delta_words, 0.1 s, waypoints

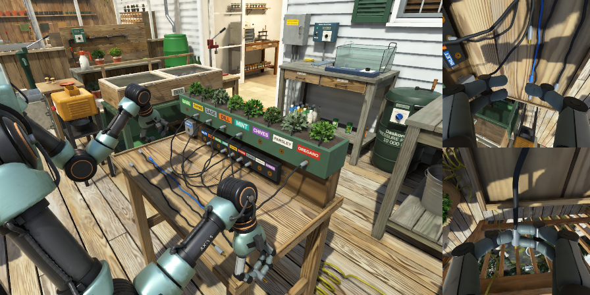R 77 588 424, 22 96 -17, 76 -6 65, 6, tips 0 -13 130, 12 9 130, -12 10 132. L -288 472 1007, 10 92 38, -77 31 -56, 24, tips 0 21 129, 12 -21 131, -12 -20 130. Base. Camera 629, -1 47 89, 100 3 0

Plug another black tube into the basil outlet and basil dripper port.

R left 4 up 3 near 3 tipaway 0 close 6t500518488i500486491m500483489 L left 4 up 3 near 3 tipaway 0t500500500i500499500m500500500
